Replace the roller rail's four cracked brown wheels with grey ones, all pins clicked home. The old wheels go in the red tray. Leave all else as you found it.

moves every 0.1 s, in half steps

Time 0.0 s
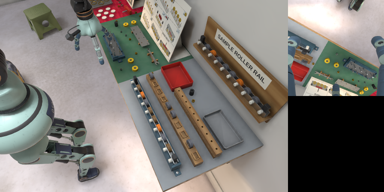C555 R444638407500600501461499592142t500418647i571541647m429541647e380525374

hold
B500499500
B499495500
B498490500
B496486500
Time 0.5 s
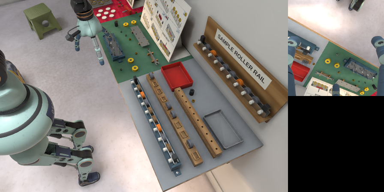C555 R444638405500600500461500592142t500418647i571541647m429541647e381525372

B495481500
B495477500
B494474500
B493471500
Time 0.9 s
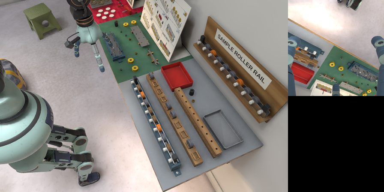C555 R446638395500600500461500592142t500418647i571541647m429541647e382525362

B492468500
B492465500
B492463500
B492463500
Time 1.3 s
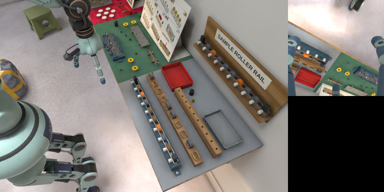C555 R448638380500600500461499592142t500418647i571541647m429541647e385525347

B491463500
B491464500
B491464500
B492466500
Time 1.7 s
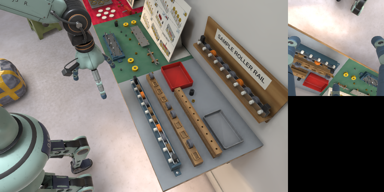C555 R451638363500600501461499592142t500418647i571541647m429541647e388525331

B493468500
B494471500
B494474500
B494477500
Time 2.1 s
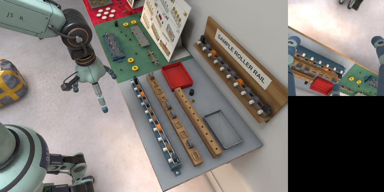C555 R454638350500600501461499592142t500418647i571541647m429541647e390525318

B495482500
B497486500
B498491500
B499495500
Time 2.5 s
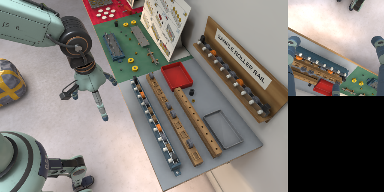C555 R455638344500600501461499592142t500418647i571541647m429541647e391525311

hold
hold
hold
hold
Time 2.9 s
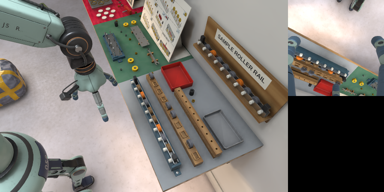C555 R455638344500600500461499592142t500418647i571541647m429541647e391525311

R500500498500502500500t500501500i499500500m501500500
R505504497503510496500t500512500i490494500m510494500
R509508496505520493500
R512510492508526491500t500511499i491495499m509495499
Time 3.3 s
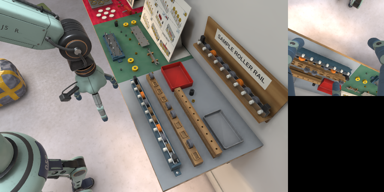C555 R456638343503600502469499595129t500428647i563536647m437536647e391525310

R512512490508530491500t500507499i491495499m509495499
R514512490508532491500t500506500i490495500m510495500
R514514488508534489500t500505500i490494500m510494500
R516514489508534487500t500506500i489494500m511494500
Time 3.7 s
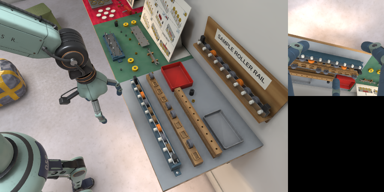C555 R459641341511599507492494600107t500436647i552530647m448530647e390525310

R516516489510534488500t500507500i490494500m510494500
R519516487510534488500t500508500i490494500m510494500
R521518485511534486500t500508500i490494500m510494500
R521518485511534486500t500508500i490494500m510494500
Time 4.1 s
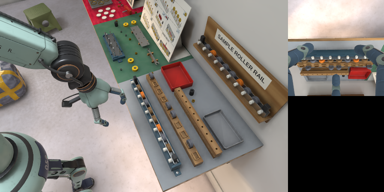C555 R464645338522597510517486598083t500445647i540523647m460523647e390525309

R521518485511534486500t500509500i490494500m510494500
R521520485513534486500t500510500i490494500m510494500
R521520485513532486500t500512500i490494500m510494500
R521520483512532488500t500512500i489494500m511494500
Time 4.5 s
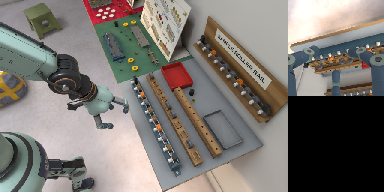C555 R469649335535593511539475589057t500457647i529517647m471517647e392525310

R523520484515532486500t500512500i489494500m511494500
R523520484517532487500t500512500i490494500m510494500
R524522482517532487500t500512500i495497500m505497500
R526522482517532487500t500512500i496498500m504498500
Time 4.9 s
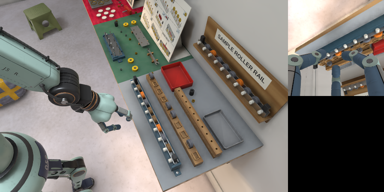C555 R474653331546588512556461573030t500472647i518510647m482510647e397526311

R526522482519530487500t500503499i495497498m505497498
R524522482521528487500t500511495i482490491m518490491
R524520482523528488500t500503499i496497498m504497498
R526522482523528488500t500513495i487492492m513492492
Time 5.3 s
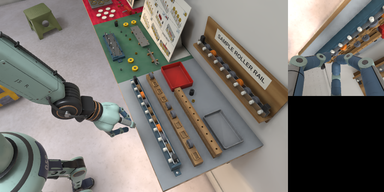C555 R480658327557581513566445552006t500482644i507504642m493504642e405529312

R526522482523528488500t500498503i509505504m491505504
R524522482524526488500t500498501i503502502m497502502
R523522484526524488500t500503499i495498498m505498498
R523522484528524489500t500499502i505503503m495503503
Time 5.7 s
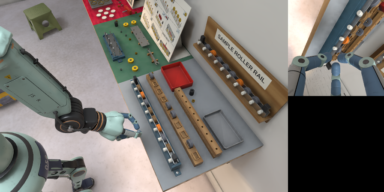C555 R486662324566573516569432527010t500483645i510505644m490505644e416534312

R523520484528522489500t500499502i506504503m494504503
R521520483529520487500
R521522483531520487500
R519522483532518490500
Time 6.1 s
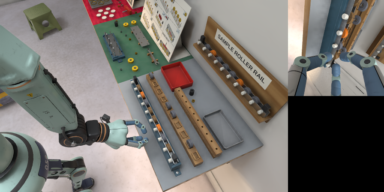C555 R491667320575563519564424499019t500482647i515509647m485509647e428542310

R519520485532516490500
R519520485532516490500
R519520485534514490500
R519518485534512490500
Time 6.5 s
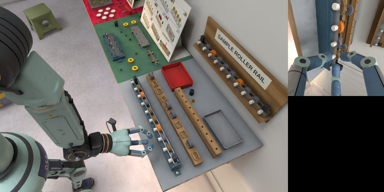C555 R495671317582552524557423472020t500482647i515509647m485509647e439551306

R517518487534510490500
R515518486537510488500
R513516486537508488500
R512516488536506490500
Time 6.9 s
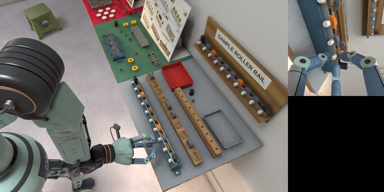C555 R499674314587538530549429448020t500482647i515509647m485509647e449563300

R512514488536506490500
R510514490536504490500
R508512491532504492500
R508510491530502493500
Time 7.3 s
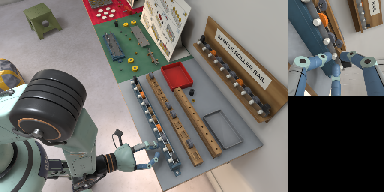C555 R501676312591523535542443430020t500482647i515509647m485509647e456575295

R507508493526502492500
R505504495517500495500
R500502500
hold
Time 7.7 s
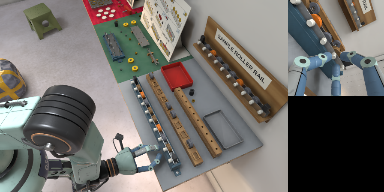C555 R502677311591516537540451423020t500482647i515509647m485509647e458581292

hold
R510504502500502500500
R520506504
R523506506
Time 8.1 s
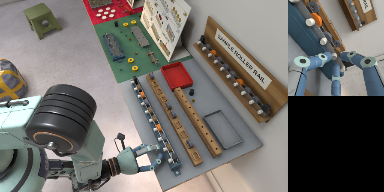C555 R504678312592516537539451422020t500482647i515509647m485509647e459582293

R523502508
R523500510
R521500508t500501500i499499500m501499500
R515506507t500504498i494497497m506496497
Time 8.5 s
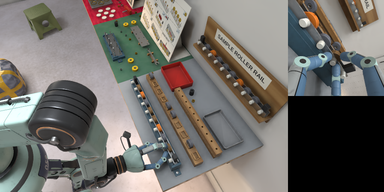C555 R509678313592516537539451422019t500483646i515509647m486509646e459582295

R509514504t500510496i487492493m512492494
R508514503t500517491i479488486m520487487
R506512503t500517491i479488485m522485485
Ri482490487m521484484
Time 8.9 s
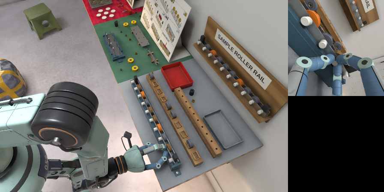C555 R509680314592515537539451422006t500489644i507504643m490510644e459584296

R506510501t500514492i483490488m520483485
hold
hold
R502510500
R498510498
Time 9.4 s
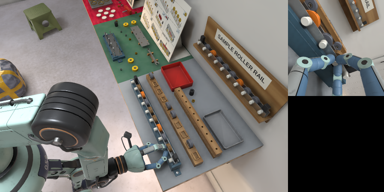C555 R509680314592515537539451422006t500489644i507504643m490510644e459584296

R496510497i483491488m519482485
R492510497498500502500
R491510496
R489510496
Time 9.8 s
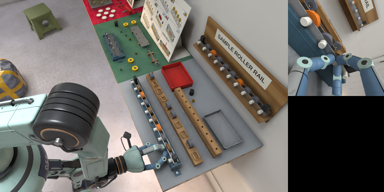C555 R509680313592514536539451422006t500489644i507504642m490509644e459584296

R487510494
R483508493i483492489m520481484
R481508493i483490488m521484485
R483506493t500511494i487492491m516488489
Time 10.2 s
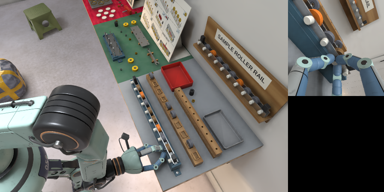C555 R506680312592515536539451422006t500488644i507504643m490509645e460584294

Rt500504498i495498497m506496497
R494504497t500500499i501501500m499501500
Rt500498499i502502500m497502500
Rt500497499i503503500m496502500
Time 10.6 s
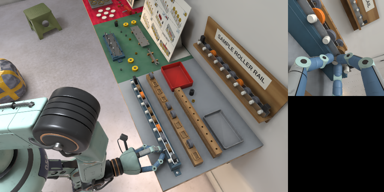C555 R505681312592516536539451422011t500486644i509505643m488511645e460585294

hold
Rm498500500
hold
hold
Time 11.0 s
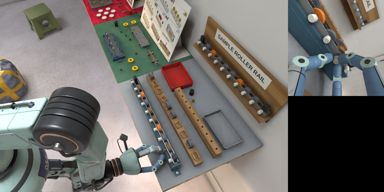C555 R505681312592516536539451422015t500484644i511507643m486511645e460585294

Rt500499503i502501504m500497502
hold
Rt500500502i501500503m501497501
Rt500504501i497498501m504497500
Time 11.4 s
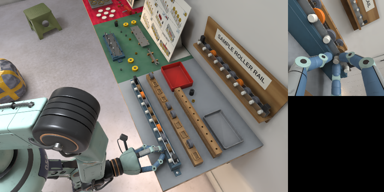C555 R505681312592516536539451422016t500483647i513508647m486509647e460585294

Rt500505500i496497500m504497500
Rt500505500i495497500m504497500
Rt500506500i499499500m500500499
Rt500505497i493496496m507496496
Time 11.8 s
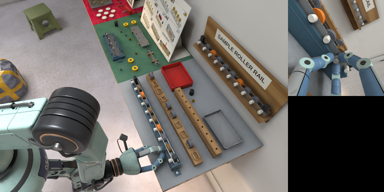C555 R505681312592516536539451422011t500488648i511507648m487508647e460585294

Rt500509494i487492491m513493492
Rt500512492i482489488m518489489
R500502500i483490489
hold
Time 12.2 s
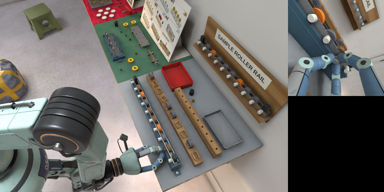C555 R505681312592516536539451422008t500488646i510505646m489506646e460585294

R496500499i483491490m516491490
R492500497
R489502496
R483502495
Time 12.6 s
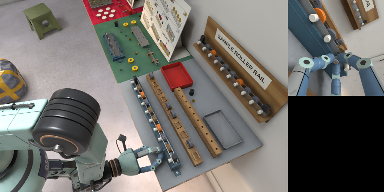C555 R504681311592516536539451422008t500488646i510505646m489507646e460585293

R481500493
R483500493
R487500496
hold
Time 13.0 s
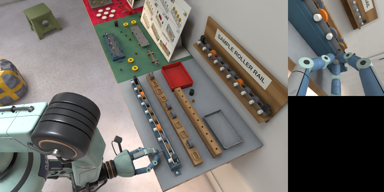C555 R500681310592516536539451422008t500488646i510505647m489507646e460586291

Ri483492489
hold
hold
R493484505485496505500
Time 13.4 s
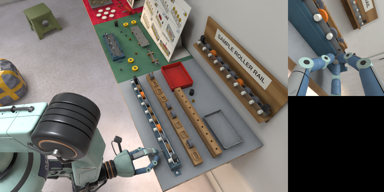C555 R500681310592517536540450423008t500488646i510505646m489506646e460586291

R490468512470492511500
R496458522465490512500
R507460530465488512500
R520462538465486512500
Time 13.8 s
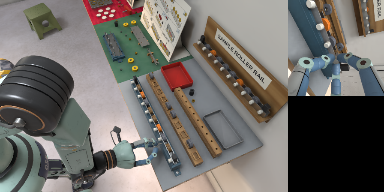C555 R500673315586534537550436442008t500488646i510505646m489506646e451567296

R525468541465488512500
R531474544465488512500
R534480547465488514500
R536486547465488514500
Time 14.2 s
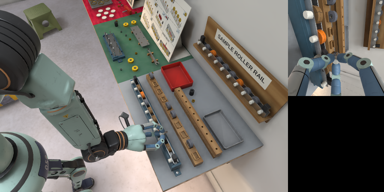C555 R507668325579551534561429465008t500489646i510505646m489506646e440552306

R536490547467488512500
R536492547467488512500
R533492544467488514500
R531492542467486514500
